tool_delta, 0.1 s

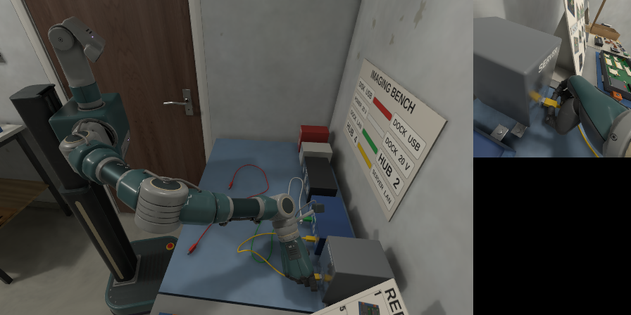R 204 659 327, 43 90 -8, -4 -6 -100, 4, tips 17 33 107, 18 59 109, 6 45 63, -10 43 55, -22 41 51. Base. Camera 1509, -1 59 81, 100 1 0

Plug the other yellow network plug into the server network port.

R504497501500500500496t503520488i504480486m500499501r500500500l500500500 B500500500
